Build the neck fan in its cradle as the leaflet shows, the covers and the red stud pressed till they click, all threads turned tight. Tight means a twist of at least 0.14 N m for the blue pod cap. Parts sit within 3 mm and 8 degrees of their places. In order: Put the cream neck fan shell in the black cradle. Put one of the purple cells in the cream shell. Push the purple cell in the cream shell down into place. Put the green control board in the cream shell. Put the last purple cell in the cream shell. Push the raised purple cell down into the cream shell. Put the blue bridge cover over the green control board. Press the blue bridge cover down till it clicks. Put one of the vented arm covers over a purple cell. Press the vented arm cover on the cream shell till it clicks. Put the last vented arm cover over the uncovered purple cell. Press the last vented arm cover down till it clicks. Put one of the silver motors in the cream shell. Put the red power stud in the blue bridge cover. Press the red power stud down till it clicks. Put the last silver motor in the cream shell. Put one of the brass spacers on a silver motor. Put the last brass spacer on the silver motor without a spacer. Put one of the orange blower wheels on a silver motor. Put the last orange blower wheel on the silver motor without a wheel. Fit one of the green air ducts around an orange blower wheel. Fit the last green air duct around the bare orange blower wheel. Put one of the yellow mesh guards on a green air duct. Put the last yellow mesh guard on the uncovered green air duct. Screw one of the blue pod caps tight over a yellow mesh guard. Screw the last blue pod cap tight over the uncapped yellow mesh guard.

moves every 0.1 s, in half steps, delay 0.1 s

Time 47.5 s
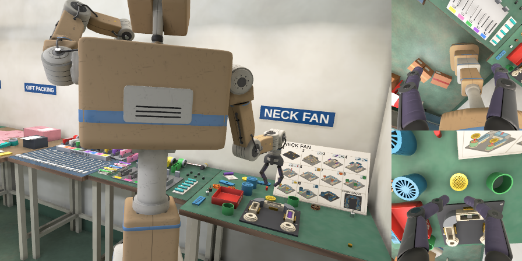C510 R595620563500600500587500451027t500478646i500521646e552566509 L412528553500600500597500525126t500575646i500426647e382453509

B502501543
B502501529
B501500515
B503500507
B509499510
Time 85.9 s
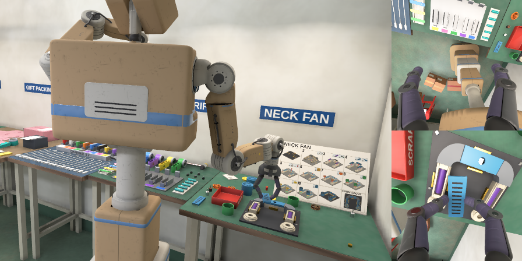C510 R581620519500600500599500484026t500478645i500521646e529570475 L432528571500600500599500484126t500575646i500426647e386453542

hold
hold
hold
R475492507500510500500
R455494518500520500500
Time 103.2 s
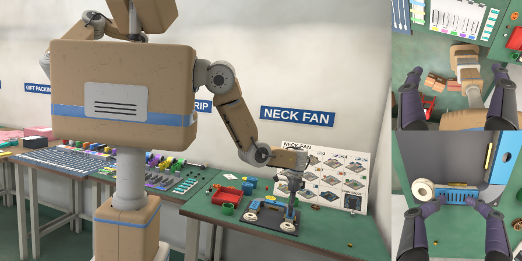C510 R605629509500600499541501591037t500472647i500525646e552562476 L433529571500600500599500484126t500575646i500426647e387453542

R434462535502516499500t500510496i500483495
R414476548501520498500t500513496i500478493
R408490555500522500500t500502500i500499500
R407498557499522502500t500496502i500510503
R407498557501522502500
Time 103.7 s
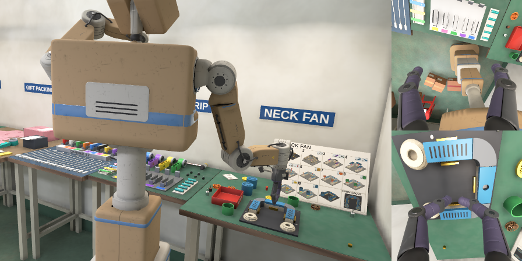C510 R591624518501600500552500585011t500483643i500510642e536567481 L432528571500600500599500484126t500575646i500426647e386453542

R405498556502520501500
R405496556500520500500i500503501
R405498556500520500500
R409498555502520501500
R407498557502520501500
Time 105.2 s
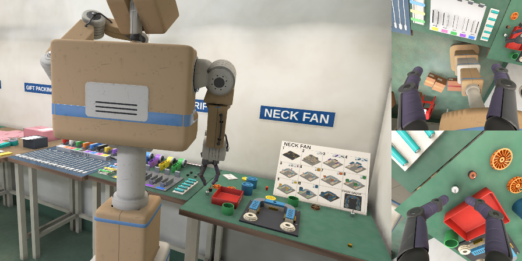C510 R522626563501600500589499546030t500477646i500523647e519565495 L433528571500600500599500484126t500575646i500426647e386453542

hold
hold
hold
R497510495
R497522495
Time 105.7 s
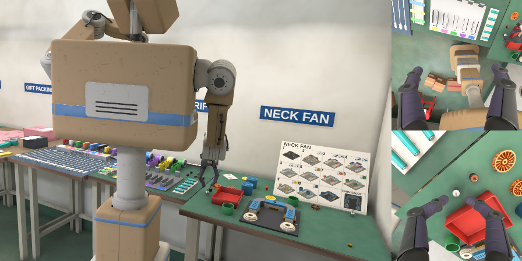C510 R521628564500600500589500545030t500477646i500523647e519565496 L433528571500600500599500484126t500575646i500426647e386453542

R499528496
R501528498
R501524498e511494512
R501518498
R499510496
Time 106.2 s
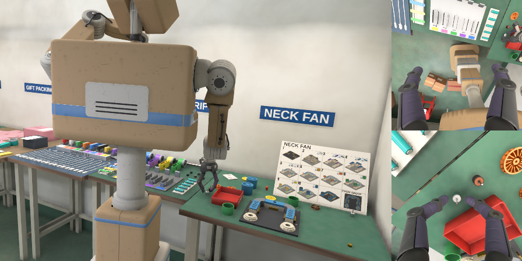C510 R521636563501600500589499545030t500477646i500523647e520564496 L433528571500600500599500484126t500575646i500426647e386453542

hold
hold
Rt500505500i500494500
Ri500490500
Rt500505500i500495500
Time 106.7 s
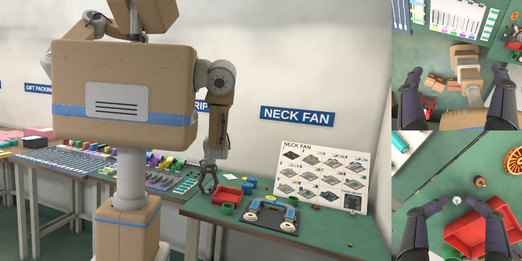C510 R521637563500600500589499545028t500478646i500522647e520564497 L433528571500600500599500484126t500575646i500426647e386453542

Rt500505500i500495500
Rt500505500i500497500
Rt500502499i500494498
Rt500506497i500487495
Rt500511495i500481492
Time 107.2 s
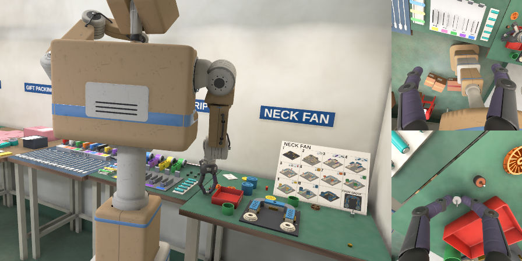C510 R521637563500600500589500545015t500484646i500516647e520564497 L433528571500600500599500484126t500575646i500426647e386453542

R501496498500502500500t500512495i500482492
Rt500513495
hold
hold
R499484498t500512495
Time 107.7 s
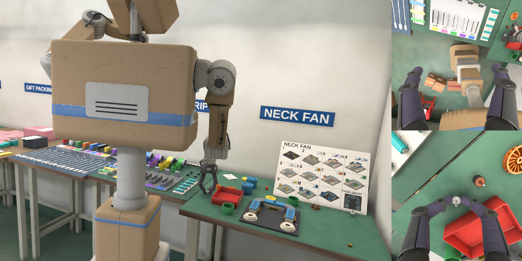C510 R521637563500600500590500544012t500485645i500513646e520564497 L433528571500600500599500484126t500575646i500426647e386453542

R499470496
R505456489
R514446479500504500500
R531448457500506500500
R550458433500506500500
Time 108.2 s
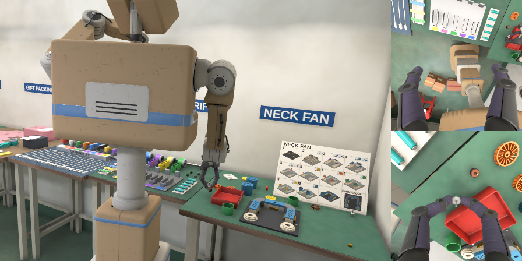C510 R523628560500600501590500543012t500485645i500513646e519566493 L433528571500600500599500484126t500575646i500426647e386453542

R563474416498506499500
R564488412498508499500
R566496413498508499500
R566498415498506499500
R566498413498506499500
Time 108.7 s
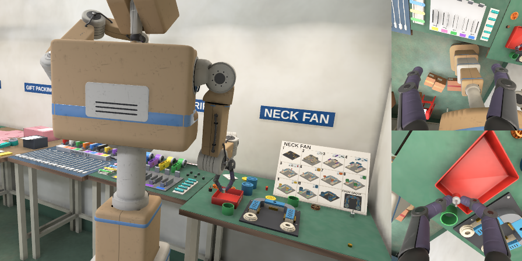C510 R539623539500600501593500537012t500485645i500513646e516571477 L433528571500600500599500484126t500575646i500426647e386453542

R564498412498508499500
R564498412499508498500
R563500416501506498500e487502482
R562506420501506498500e491500489
R553516430498506499500
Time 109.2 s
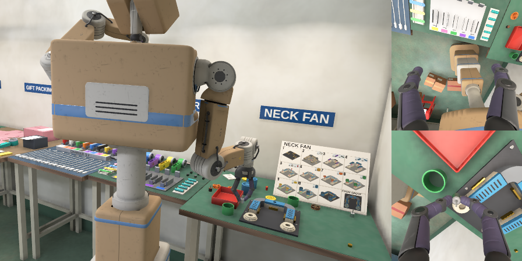C510 R557624516499600501595500531012t500485645i500513646e511572468 L433528571500600500599500484126t500575646i500426647e386453542

R535526452498504499500
R515530477
R505518491499502498500
R499504498
R498498499
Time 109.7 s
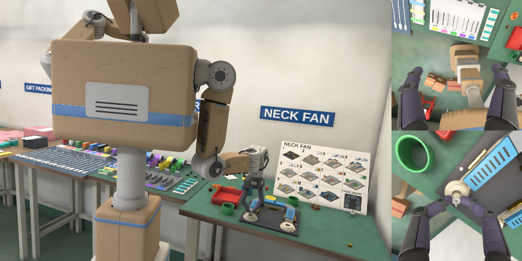C510 R563630507500600500596500528012t500485645i500513646e511572465 L433528571500600500599500484126t500575646i500426647e387453542

hold
hold
R498500499
R498504501
R498512499
R499516498
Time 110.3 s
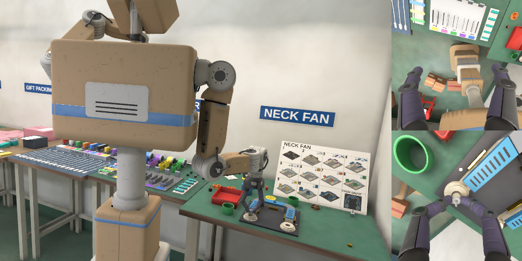C510 R563631508500600500596500528012t500485645i500513646e512572464 L433528571500600500599500484126t500575646i500426647e387453542

R499510498
R498502499
hold
hold
Rt500506498i500491497
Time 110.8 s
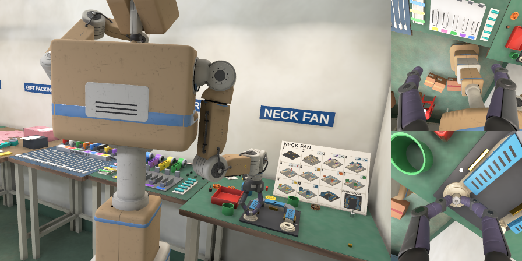C510 R563634508500600500596500528012t500485645i500513646e513572463 L433528571500600500599500484126t500575646i500426647e387453542

Rt500500499i500499500
Rt500498500i500502500
Rt500496500i500504500
Rt500497500i500505500
Rt500497500
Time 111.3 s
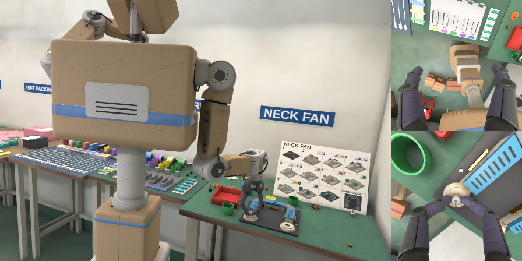C510 R563633508500600500596500528016t500482645i500515646e513572463 L433528571500600500599500484126t500575646i500426647e387453542

R499498498
Rt500498500i500502500
R499490498i500502500
R498474499t500501500
R498456506t500501500i500499500
R496446513500498500500t500505499i500492498
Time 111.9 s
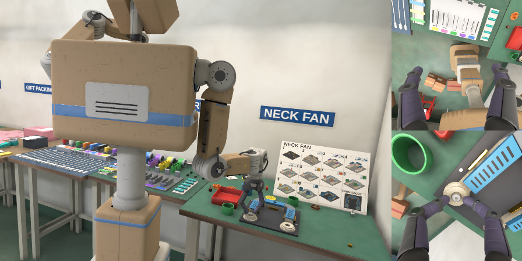C510 R563631508500600500596500528023t500479645i500519646e512572464 L433528571500600500599500484126t500575646i500426647e387453542

R492452535500494500500t500501500i500497500
R489468568500490500500t500499501i500503501
R488488580500490500500
R489502574500492500500
R493506548500494500500
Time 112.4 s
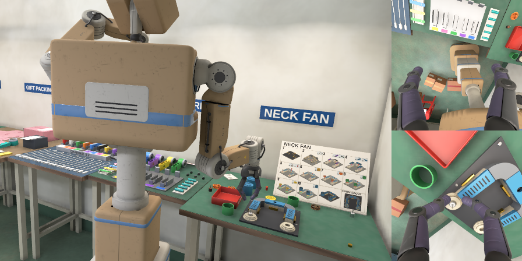C510 R562623521500600500594500534021t500480646i500518646e516572472 L433528571500600500599500484126t500575646i500426647e387453542

R494502521
hold
R497496497502500501500
hold
hold
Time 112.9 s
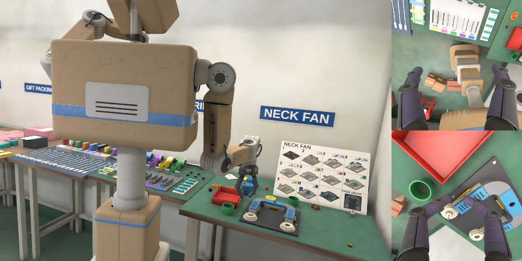C510 R561624527500600500593500536023t500480646i500520646e519571475 L433528571500600500599500484126t500575646i500426647e386453542

B500498501
B500490505
B501480510
B501469515
B501459520
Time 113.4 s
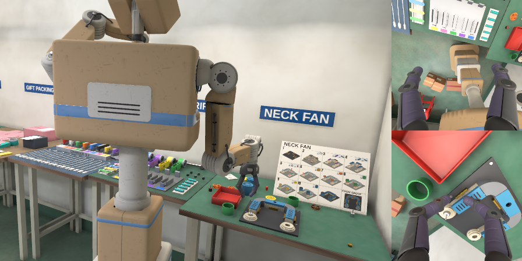C510 R562623528501600500593499537023t500480646i500520646e523571475 L433529571500600500599500485126t500575646i500426647e389453540

B501451525
B502445528
B503440530
B503436532
B503435533
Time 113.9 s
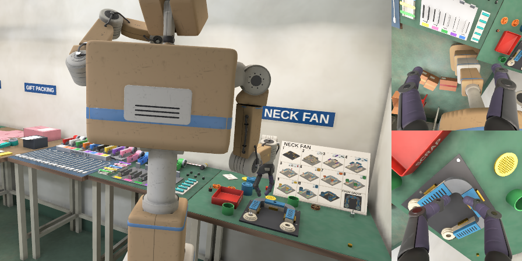C510 R584623536500600500589500546023t500480646i500520646e549571480 L452528566500600500600500495126t500575646i500426647e409453532

B503437532
B502441530
B502445527
B502450525
B501459521
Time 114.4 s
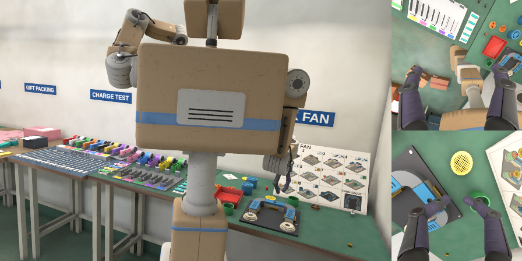C510 R609624549500600500583500556024t500480646i500520646e579571488 L474528563500600500600500506126t500575646i500426647e435453524

B501469515
B501480510
B500490505
hold
hold
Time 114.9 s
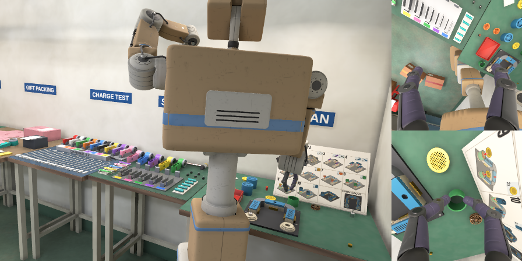C510 R619624555500600500580500560024t500480646i500520646e593571493 L484528563500600500599500511126t500575646i500426647e446453522

R501498498
hold
hold
hold
hold
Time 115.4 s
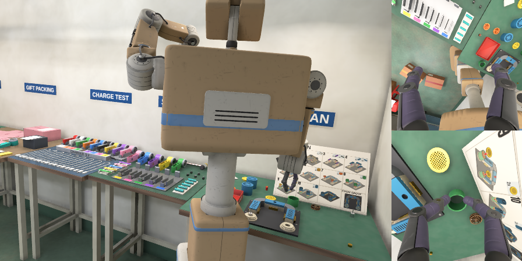C510 R619624555500600500580500560024t500480646i500520646e593571493 L484528563500600500599500511126t500575646i500426647e447453522

hold
R489478518500498500500
R478460542502494501500
R466448563502490501500
R454448574500486500500
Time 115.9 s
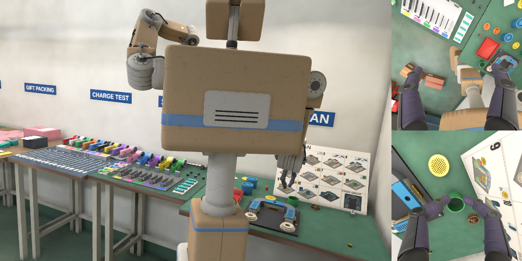C510 R617620560500600501579500561024t500480646i500520646e593570497 L484528563500600500599500511126t500575646i500426647e447453522

R444458580498484499500
R440478581499484498500
R442510581499484498500
R453540572498486499500
R480564557502494501500
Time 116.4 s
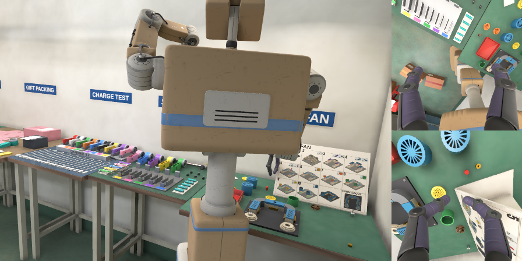C510 R603614581502600499570500572024t500480646i500520646e595564515 L484528563500600500599500511126t500575646i500426647e447453522

R505576541503502503500
R515568521505504504500
R513546504
R507524496
hold
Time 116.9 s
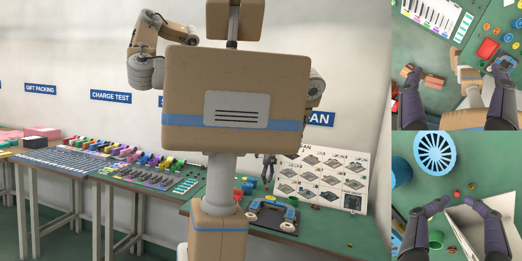C510 R603631591501600499569500573024t500480646i500520646e600557525 L484528563500600500599500511126t500575646i500426647e447453522

hold
hold
R497510497
R497522497
R497522495
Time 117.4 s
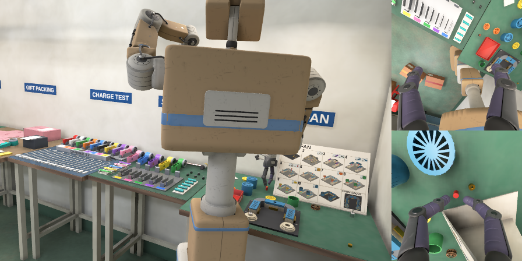C510 R603633591500600500569500573024t500480646i500520646e600557525 L484528563500600500599500511126t500575646i500426647e447453522

R497516495
R499506498
R499500498
hold
Rt500505500i500495500
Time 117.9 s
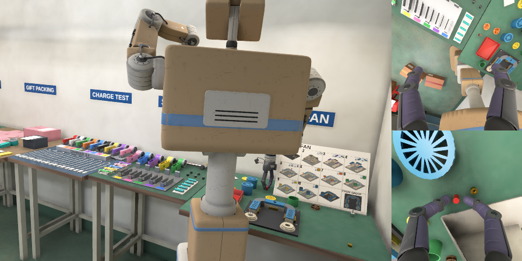C510 R603637591500600500569500573024t500480646i500520646e600556527 L484528563500600500599500511126t500575646i500426647e447453522

hold
Rt500505500
Rt500505500i500495500
Rt500504500i500495500
Rt500502499i500497499
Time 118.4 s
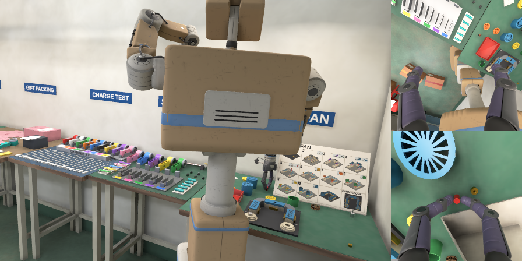C510 R603637591500600500569500573011t500487646i500514647e600556527 L484528563500600500599500511126t500575646i500426647e447453522

Rt500506497i500491496
Rt500510495i500485493
Rt500511495i500484493
hold
hold
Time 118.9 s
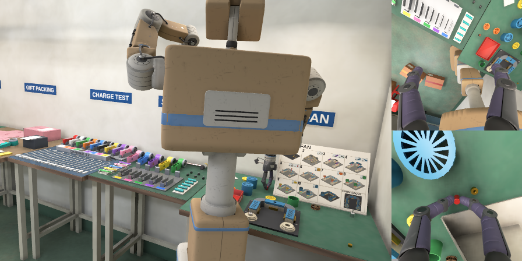C510 R603637591500600500569500573007t500488645i500512646e600556527 L484528563500600500599500511126t500575646i500426647e447453522

hold
hold
R499494496
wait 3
R499482496
R495470495
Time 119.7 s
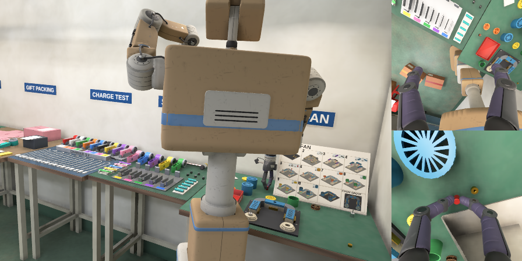C510 R603637591500600500569500573007t500488645i500512646e600556526 L484528563500600500599500511126t500575646i500426647e447453522

R484458483500498500500
R473448470498494499500
R476438445t500511496i500484493
R487436421500498500500i500483493
R496446403
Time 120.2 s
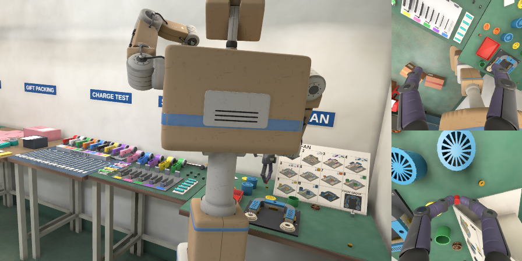C510 R599624583500600500567500574007t500489645i500512646e596563517 L484528563500600500599500511126t500575646i500426647e447453522

R503462395498504499500t500511495
R502476390e463524417
R499486387498504499500
R492494388
R489502391
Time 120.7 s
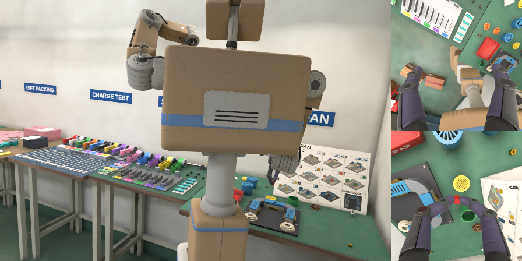C510 R598617555501600501569499573007t500489645i500512646e586571493 L484528563500600500599500511126t500575646i500426647e447453522

R489518399
R490532412e498492412
R492538446e513494441
R497536474e518498472
R498522491e510500493
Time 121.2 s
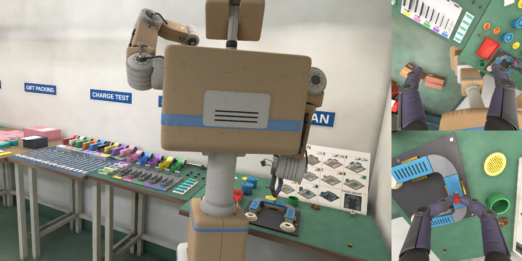C510 R596624534501600500569499573007t500489645i500512646e583570469 L483528563500600500599500511126t500575646i500426647e447453522

R501506498e502500501
Re499500502
hold
hold
hold
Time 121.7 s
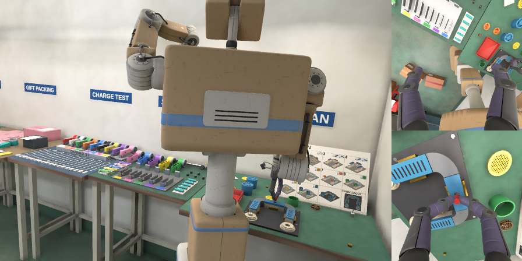C510 R596626534501600500569500573007t500489645i500512646e584570468 L483528563500600500599500511126t500575646i500426647e447453522

R500498500
hold
R500498500
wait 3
R499500498
R499504498
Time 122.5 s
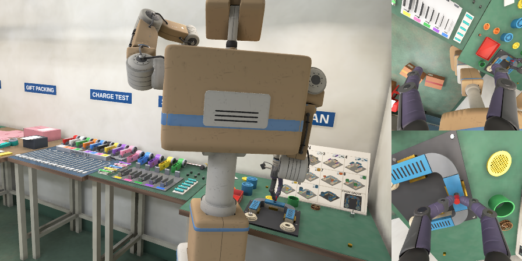C510 R596626534501600500569500573007t500489645i500512646e584570468 L483528563500600500599500511126t500575646i500426647e447453522

R499512498
R499516498
R499510498
hold
hold
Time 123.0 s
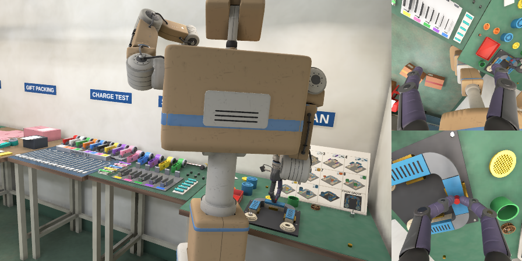C510 R596629534501600500569500573007t500489645i500512646e586570468 L484528563500600500599500511126t500575646i500426647e447453522

Rt500508496i500487494
Rt500503499i500495498
Rt500499500i500501500
Rt500497500i500503500
Rt500495500i500505500
Rt500494500i500506500
Ri500504500
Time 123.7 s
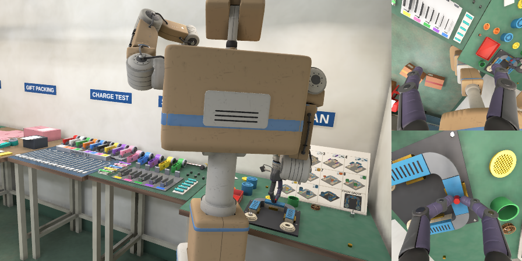C510 R596629534501600500569500573013t500485645i500515646e586570468 L483528563500600500599500511126t500575646i500426647e447453522

hold
hold
R501490498
R501482498
R501480498
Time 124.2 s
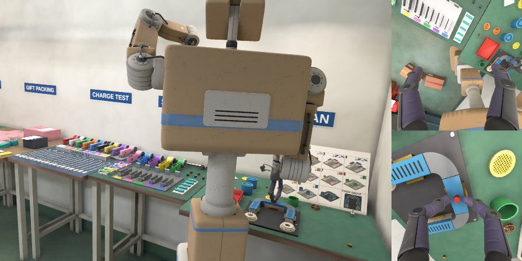C510 R596628534501600500569500573021t500481646i500519646e586570468 L484528563500600500599500511126t500575646i500426647e447453522

R501482498
R502488499
hold
hold
Rt500504500i500496500
hold
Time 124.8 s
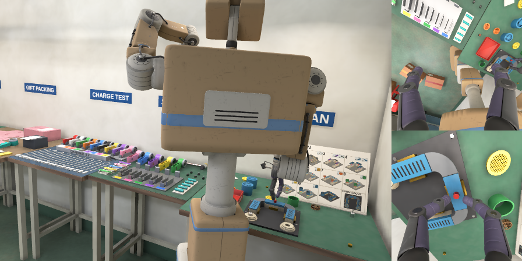C510 R596626534501600500569500573021t500481646i500519646e584570468 L483528563500600500599500511126t500575646i500426647e447453522

hold
Rt500504500i500496500
Rt500504500i500496500
Ri500496500
Rt500504500i500496500
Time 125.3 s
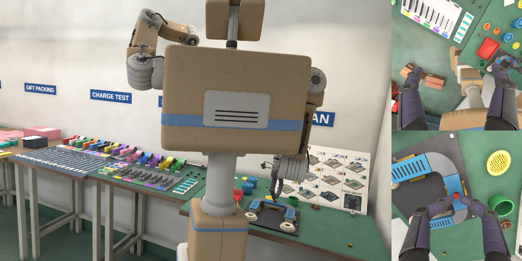C510 R596626534501600500569500573010t500487646i500513646e584570468 L483528563500600500599500511126t500575646i500426647e447453522

Rt500504500i500496500
Ri500496500
Rt500504500i500496500
Rt500504500i500496500
Rt500502499i500496498
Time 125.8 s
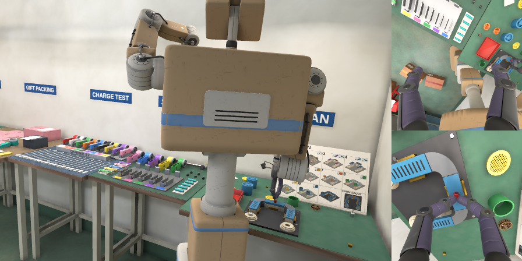C510 R596626534501600500569500573000t500492646i500508646e584570468 L483528563500600500599500511126t500575646i500426647e447453522

Rt500512494i500481490
Rt500516492i500476487
Rt500509496i500486494
R499498498t500501499i500497499
R499502498i500497499
R499508498t500501499
R501510498
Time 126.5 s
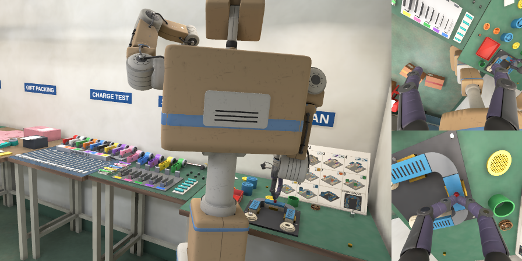C510 R596626534501600500569500573000t500493645i500506646e584570468 L483528563500600500599500511126t500575646i500426647e447453522

R501510498t500502499
R499514496i500498499
R499520496499502502500t500507497i500491497
R499524496t500519490i500475486
R500526494t500528482i500463473
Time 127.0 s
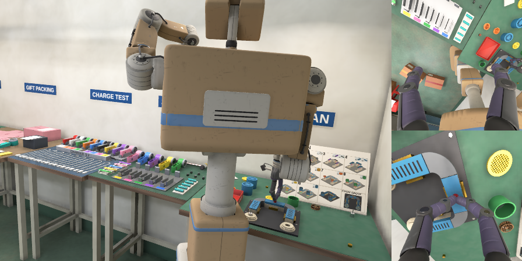C510 R596628535501600501569499572000t500492645i500505644e586570468 L483528563500600500599500511126t500575646i500426647e447453522

R500528494t500529482i500462472
Ri500463474
hold
hold
R503508497t500494502i500502504
R507490498t500488502i500513504
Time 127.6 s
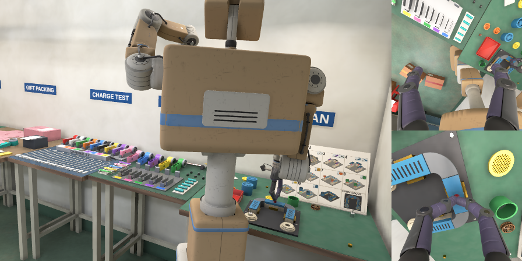C510 R596628534500600500569499572000t500494643i500504642e586570468 L483529563500600500599500511126t500575646i500426647e447453522

R528472496t500483502i500519503
R554462492500502500500i500518502
R577472491500506500500
R598486492501506498500
R608496493501506498500
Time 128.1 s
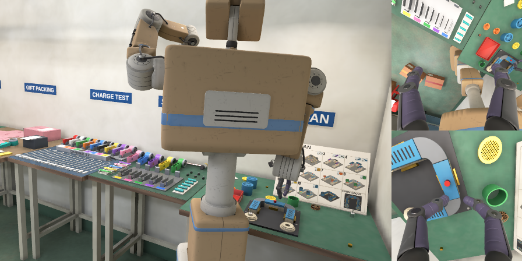C510 R607623533499600500571500571028t500477646i500521646e581570472 L483528563500600500599500511126t500575646i500426647e447453522

R610498494501506498500
R608496493501506498500
R610496492499506498500
R610496492499506498500
R608496491501506498500
